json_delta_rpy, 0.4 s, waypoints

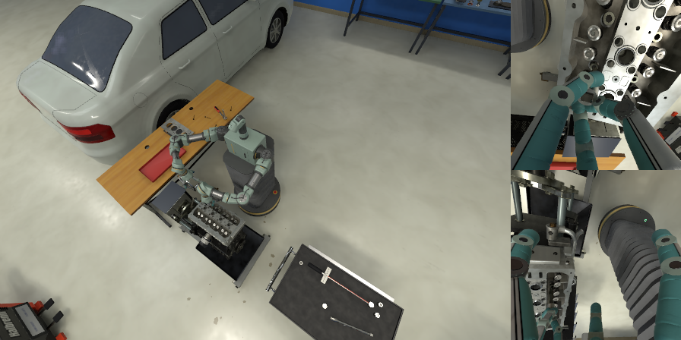R 465 -229 1024, -12 8 -99, -96 25 14, 142, tips 0 -82 146, 71 41 147, -71 41 147. L 539 -13 972, 13 -2 -99, 69 72 7, 24, tips 0 -11 138, 22 15 146, 14 -17 141. Base. Camera 748 730 2515, -36 -34 -87, -57 82 -9

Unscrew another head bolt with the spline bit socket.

{"right": {"position": {"x": -0.7, "y": -0.1, "z": 0.3}, "thumb": {"thumb_x": 0.0, "thumb_y": 0.0, "thumb_z": 0.3}, "index": {"index_x": -0.8, "index_y": -0.4, "index_z": 0.1}}, "left": {"position": {"x": -1.4, "y": -0.1, "z": 5.2}, "rotation": {"roll": 0.0, "pitch": -0.1, "yaw": 0.0}, "grip": 0.06, "thumb": {"thumb_x": 0.0, "thumb_y": 5.1, "thumb_z": 3.5}, "index": {"index_x": -31.4, "index_y": -9.8, "index_z": -8.0}, "middle": {"middle_x": -5.3, "middle_y": 22.2, "middle_z": -1.9}}, "base": {"forward": -0.1, "left": 0.0, "turn_left": 0.0}}
